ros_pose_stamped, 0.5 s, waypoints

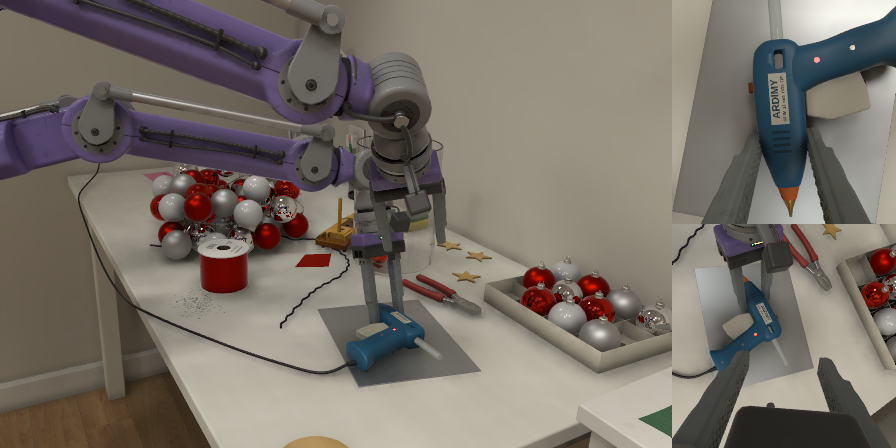R 590 -272 210, 42 32 -85, 82 -53 21, 60. L 644 -147 25, -1 -33 -94, -100 -2 2, 38. Camera 109 -889 496, 47 82 -33, 87 -49 3
right_pose: {position: {x: 0.5896, y: -0.2719, z: 0.2103}, orientation: {x: -0.830, y: -0.485, z: -0.272, w: 0.034}}
right_gripper: {position: 0.0600}
left_pose: {position: {x: 0.6436, y: -0.1471, z: 0.0249}, orientation: {x: 0.703, y: -0.690, z: 0.114, w: 0.124}}
left_gripper: {position: 0.0376}

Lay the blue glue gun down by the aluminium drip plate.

right_pose: {position: {x: 0.5897, y: -0.2719, z: 0.2103}, orientation: {x: -0.830, y: -0.485, z: -0.272, w: 0.034}}
left_pose: {position: {x: 0.6442, y: -0.1468, z: 0.0248}, orientation: {x: 0.704, y: -0.690, z: 0.115, w: 0.126}}
left_gripper: {position: 0.0636}
